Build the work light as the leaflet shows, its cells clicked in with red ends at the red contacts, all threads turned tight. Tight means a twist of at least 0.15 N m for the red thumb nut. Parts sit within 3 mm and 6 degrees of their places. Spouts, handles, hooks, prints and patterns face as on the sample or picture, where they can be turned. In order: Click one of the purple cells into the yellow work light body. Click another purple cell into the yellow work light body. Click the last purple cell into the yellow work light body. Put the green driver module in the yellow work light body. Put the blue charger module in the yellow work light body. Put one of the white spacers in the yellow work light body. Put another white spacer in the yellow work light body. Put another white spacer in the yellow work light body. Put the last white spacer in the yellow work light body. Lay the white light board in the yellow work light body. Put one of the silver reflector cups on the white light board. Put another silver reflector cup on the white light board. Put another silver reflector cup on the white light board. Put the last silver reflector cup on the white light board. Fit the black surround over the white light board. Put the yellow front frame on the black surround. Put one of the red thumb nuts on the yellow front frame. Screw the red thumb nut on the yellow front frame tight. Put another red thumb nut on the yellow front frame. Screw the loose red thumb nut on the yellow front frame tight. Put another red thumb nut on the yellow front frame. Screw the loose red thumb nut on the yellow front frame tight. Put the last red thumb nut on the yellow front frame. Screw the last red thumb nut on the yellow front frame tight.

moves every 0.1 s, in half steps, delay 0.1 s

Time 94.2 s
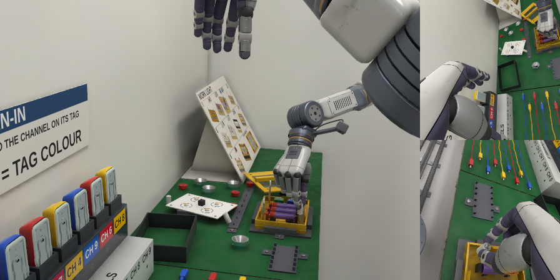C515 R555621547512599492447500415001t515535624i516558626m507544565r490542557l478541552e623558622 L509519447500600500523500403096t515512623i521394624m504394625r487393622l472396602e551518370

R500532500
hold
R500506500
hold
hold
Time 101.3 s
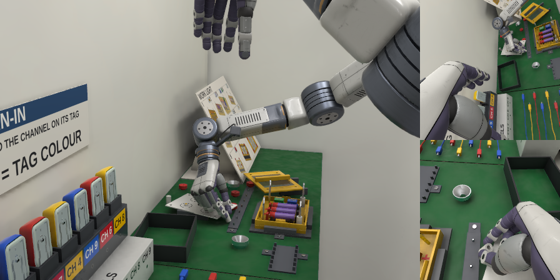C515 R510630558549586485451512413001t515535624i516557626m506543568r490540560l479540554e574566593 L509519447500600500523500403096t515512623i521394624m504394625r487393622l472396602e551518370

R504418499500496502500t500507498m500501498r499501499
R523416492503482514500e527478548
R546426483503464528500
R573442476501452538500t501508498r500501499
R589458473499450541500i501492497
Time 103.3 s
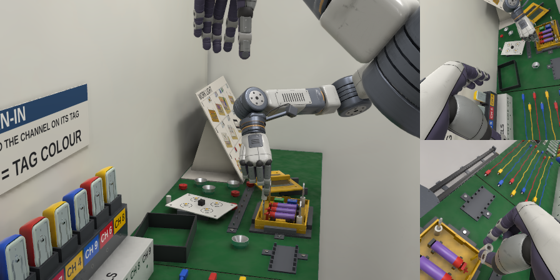C515 R535613551514599500497500400001t515535625i516557626m506545565r490542558l478541552e597564612 L509519447500600500523500403096t515512623i521394624m504394625r487393622l472396602e551518370

R500560500
R500558500
R502546500
R502534500
R500516500
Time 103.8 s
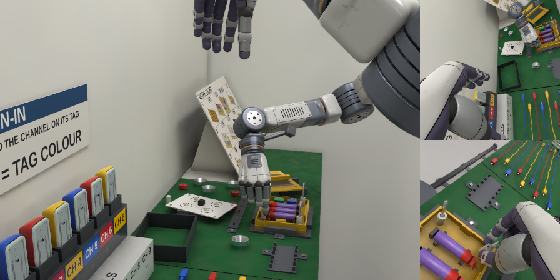C515 R535626551514599500496500400001t515535625i516557626m506545565r490542558l478541552e598568608 L509519447500600500523500403096t515512623i521394624m504394625r487393622l472396602e551518370

hold
hold
R500502500t501504499i501496499
Rt499500500i500499500
Rt500498500i500502500
Rt500496500i499504500
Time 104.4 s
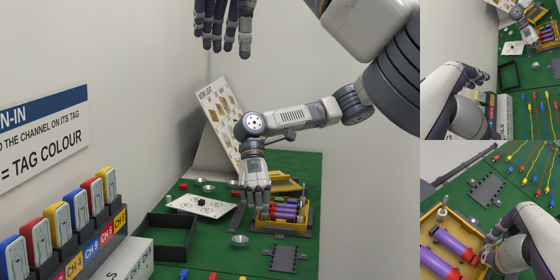C515 R534628551514599500496500400002t514534625i516558626m506545565r490542558l478541552e598569608 L509519447500600500523500403096t515512623i521394624m504394625r487393622l472396602e551518370

Rt501494500i499507500m500500502r500500502l500500502
Rt501493500i499508499m500499505r500500503
Rt502493500i499508500m500500504r500500504l501498505
Ri499508500m500499506r500498505
Rt502497500i499507501m500499505l500500503
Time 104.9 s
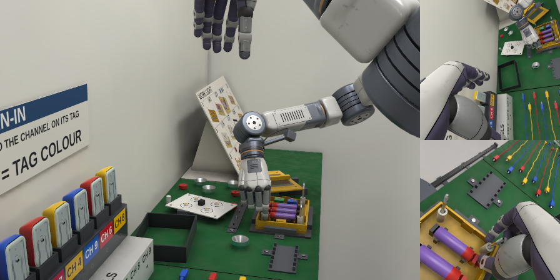C515 R534628551514599500496500400010t514528624i516562624m507544569r490542561l479540556e598569608 L509519447500600500523500403096t515512623i521394624m504394625r487393622l472396602e551518370

Rt501503500i499503501r500499504l500500503
Rt501508499i500497500m499500500r500500501l500500501
Rt501509499i501496500m500500497r500500497l501500498
Rr500500497
Rm500500497r500500497
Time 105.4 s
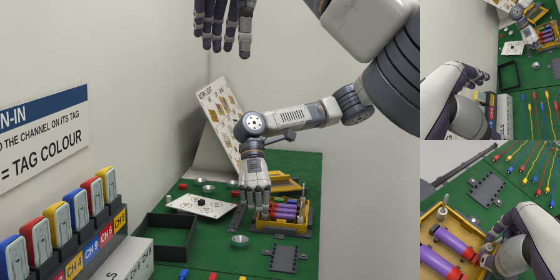C515 R534628551514599500496500400004t515533623i516561624m506543571r490540563l479540557e598569608 L509519447500600500523500403096t515512623i521394624m504394625r487393622l472396602e551518370

R502492500t501493501i499506501m500500502r500500502l500499503
R502472502t500491501i498507501m500501503r500500502l500499503
R498446502500502500500t501491501r500500502l500500502
R494420503500506500500t500497501i499501501m500500502r500500502l500500501
R485416509500516500500t500501500i500499500
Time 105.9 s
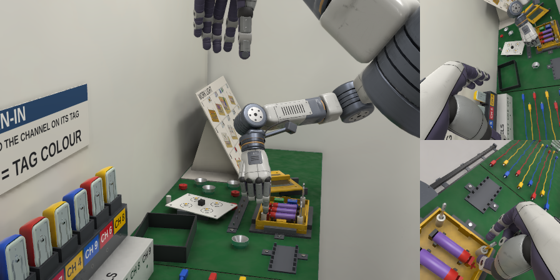C515 R534621551514599499496500400014t515526624i515567625m507544573r490540564l479539559e598567609 L509519447500600500523500403096t515512623i521394624m504394625r487393622l472396602e551518370

R467438520500540500500
R453466529500562500500e518482521
R445492535500574500500e526490518
R445506535500576500500e526498509
R443512533500578500500e523504504
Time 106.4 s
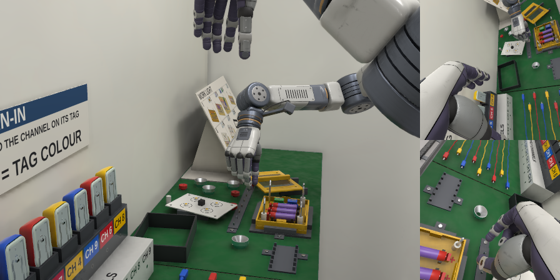C515 R525610557513599494454501411012t515527624i515565625m507543574r490540566l478539560e601563614 L509519447500600500523500403096t515512623i521394624m504394625r487393622l472396602e551518370

R445514533500576502500
R445514533500576502500
R447514532500576502500
R445512533500576502500
R445514533500576502500
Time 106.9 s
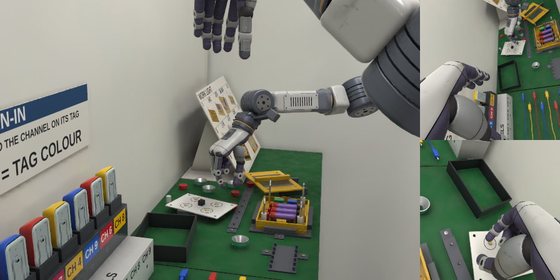C515 R511613565506599487409500459012t515527624i515565625m507543574r490540566l478539560e605565614 L509519447500600500523500403096t515512623i521394624m504394625r487393622l472396602e551518370

R445514533500576500500
R447514530502576500500
R447514530502576500500
R445514531502576500500
R445514533502578500500
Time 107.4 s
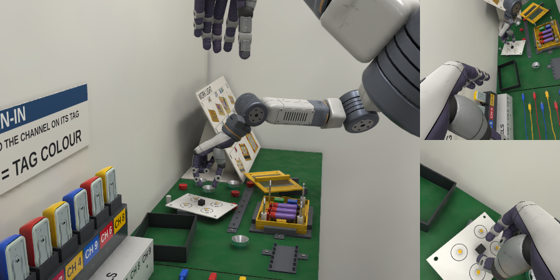C515 R497616573497599485403501523012t515527624i515565625m507543574r490540566l478539560e601573605 L509519447500600500523500403096t515512623i521394624m504394625r487393622l472396602e551518370

R445514531502576500500
R445514531502578500500
R441516533502574500500
R432516537504566499500
R432516537504552499500
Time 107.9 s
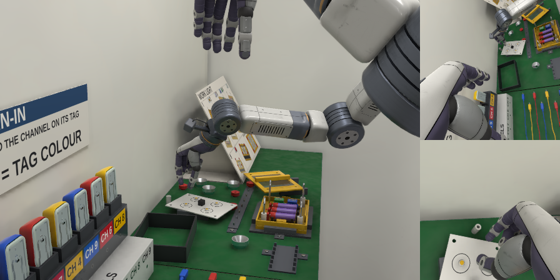C515 R482620582489599490436501577012t515527624i515565625m507543574r490540566l478539560e587580587 L509519447500600500523500403096t515512623i521394624m504394625r487393622l472396602e551518370

R444512529502532500500
R465510521502514500500
R483504509
hold
R500500498500500500500
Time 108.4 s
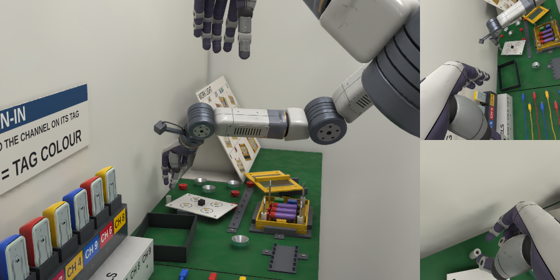C515 R472622588488599493453500588012t515527624i515565625m507543574r490540566l478539560e573575578 L509519447500600500523500403096t515512623i521394624m504394625r487393622l472396602e551518370

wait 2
R500500500
R500504500
R500516502
R500528502
R500534502
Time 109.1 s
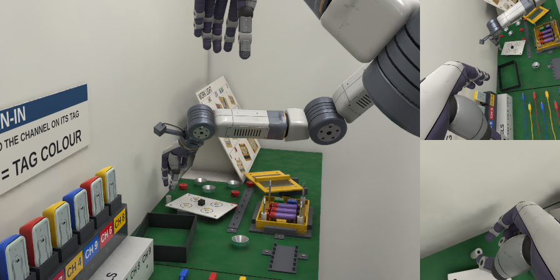C515 R472624588488599493453500588012t515527624i515565625m507543574r490540566l478539560e573575578 L509519447500600500523500403096t515512623i521394624m504394625r487393622l472396602e551518370

R500532500
R500528500
R500522500
R500512500
hold
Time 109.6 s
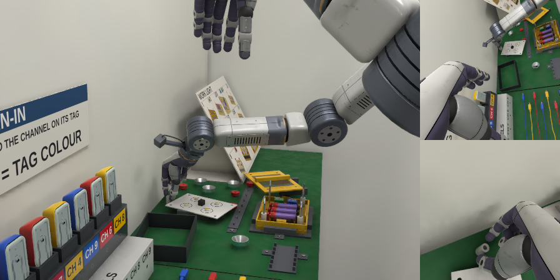C515 R472631588488599493453500588012t515527624i515565625m507543574r490540566l478539560e573575576 L509519447500600500523500403096t515512623i521394624m504394625r487393622l472396602e551518370

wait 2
Rt500505500i500495500
hold
Ri501495500
Rt500504500i501495500
Rt500504500i501495500
